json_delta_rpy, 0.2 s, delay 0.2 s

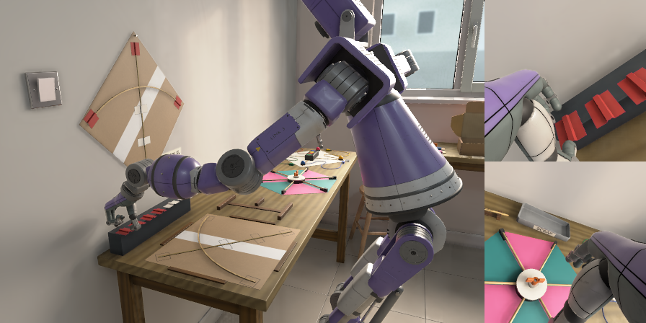R 335 -484 195, 0 0 -100, 89 -45 0, 96, tips 15 -12 123, 21 106 124, 4 106 125, -13 107 122. L 643 360 77, 0 0 -100, -100 -6 0, 30, tips 16 -16 107, 16 -78 107, 7 -44 75, -10 -40 66. Base. Camera -157 1078 561, 46 -85 -27, -88 -47 -2

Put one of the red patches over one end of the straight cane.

{"left": {"position": {"x": 0.1, "y": 0.1, "z": -2.9}}}
